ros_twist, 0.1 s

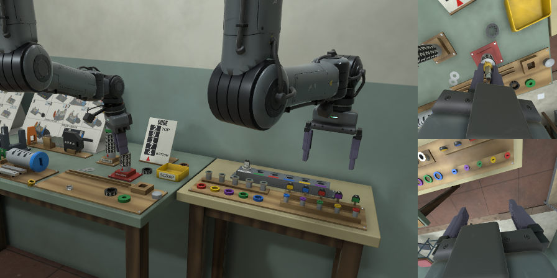R 394 -345 993, 0 0 -100, 0 -100 0, 94. L 410 291 898, 14 -8 -99, -52 -85 0, 19. Base. Camera -416 -399 1244, 87 40 -27, 43 -90 5

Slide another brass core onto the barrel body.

right_twist: {linear: {x: 0.000, y: 0.000, z: 0.000}, angular: {x: 0.00, y: 0.00, z: 0.00}}
right_gripper: {position: 0.094}
left_twist: {linear: {x: 0.000, y: 0.000, z: 0.000}, angular: {x: 0.00, y: 0.00, z: 0.00}}
left_gripper: {position: 0.034}
cmd_vel: {linear: {x: 0.000, y: 0.000}, angular: {z: 0.00}}
